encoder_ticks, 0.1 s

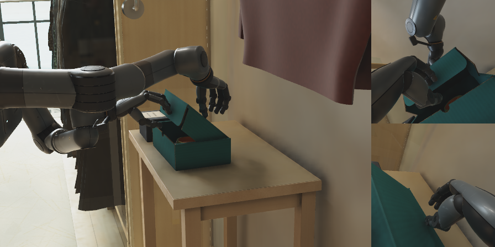R joints 82 37 -70 83 81 -45 21, 671 92 127, 1 21 -98, 68 71 16, 26, tips 17 26 124, 25 68 124, 6 68 125, -14 68 121. L joints 15 23 -52 120 -60 -76 71, 530 53 124, 80 14 -58, -57 -10 -82, 29, tips 17 -23 124, 26 -69 124, 6 -69 125, -15 -70 121. Torso joints 528. Base. Camera 461 -1446 511, 9 96 -26, 99 -10 -3
2984,2465,1253,2993,2971,1539,2288,26,17,26,124,25,68,124,6,68,125,-14,68,121,2219,2306,1451,3416,1364,1186,2860,29,17,-23,124,26,-69,124,6,-69,125,-15,-70,121,528,0,0,2048

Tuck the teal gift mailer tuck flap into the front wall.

2983,2466,1252,2994,2969,1541,2290,30,16,22,124,25,68,124,6,68,125,-15,68,121,2216,2307,1450,3414,1362,1187,2864,31,17,-23,124,26,-71,125,6,-72,125,-15,-70,121,528,0,0,2048
